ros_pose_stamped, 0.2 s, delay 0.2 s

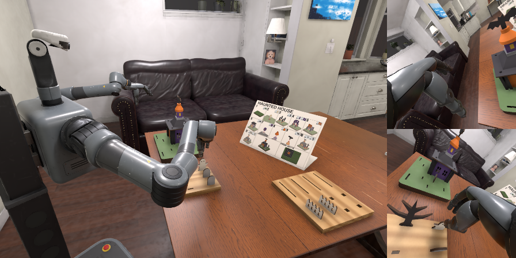R 550 -266 132, 6 11 -99, 77 62 12, 26, tips 16 26 124, 25 68 125, 6 68 125, -13 40 67. L 628 289 272, 34 0 -94, -94 0 -34, 96, tips 17 13 122, 29 -106 123, 6 -107 125, -18 -107 121. Base. Camera -152 -847 673, 68 61 -42, 67 -74 1
right_pose: {position: {x: 0.5502, y: -0.2656, z: 0.1317}, orientation: {x: 0.430, y: 0.901, z: 0.064, w: 0.002}}
right_gripper: {position: 0.0257}
right_thumb: {thumb_x: 0.0165, thumb_y: 0.0256, thumb_z: 0.1237}
right_index: {index_x: 0.0254, index_y: 0.0677, index_z: 0.1248}
right_middle: {middle_x: 0.0056, middle_y: 0.0678, middle_z: 0.1246}
right_ring: {ring_x: -0.0131, ring_y: 0.0400, ring_z: 0.0668}
left_pose: {position: {x: 0.6280, y: 0.2889, z: 0.2724}, orientation: {x: -0.694, y: 0.698, z: -0.124, w: 0.123}}
left_gripper: {position: 0.0960}
left_thumb: {thumb_x: 0.0169, thumb_y: 0.0127, thumb_z: 0.1220}
left_index: {index_x: 0.0291, index_y: -0.1060, index_z: 0.1235}
left_middle: {middle_x: 0.0056, middle_y: -0.1069, middle_z: 0.1246}
left_ring: {ring_x: -0.0180, ring_y: -0.1070, ring_z: 0.1210}
base: {forward: 0.0000, left: 0.0000, turn_left: 0.000}

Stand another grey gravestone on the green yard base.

right_pose: {position: {x: 0.5313, y: -0.3167, z: 0.1218}, orientation: {x: 0.291, y: 0.955, z: 0.050, w: 0.012}}
right_gripper: {position: 0.0258}
right_thumb: {thumb_x: 0.0166, thumb_y: 0.0256, thumb_z: 0.1237}
right_index: {index_x: 0.0255, index_y: 0.0679, index_z: 0.1248}
right_middle: {middle_x: 0.0056, middle_y: 0.0685, middle_z: 0.1244}
right_ring: {ring_x: -0.0131, ring_y: 0.0400, ring_z: 0.0669}
left_pose: {position: {x: 0.6283, y: 0.2888, z: 0.2722}, orientation: {x: -0.695, y: 0.698, z: -0.123, w: 0.123}}
base: {forward: 0.0000, left: -0.0001, turn_left: 0.000}
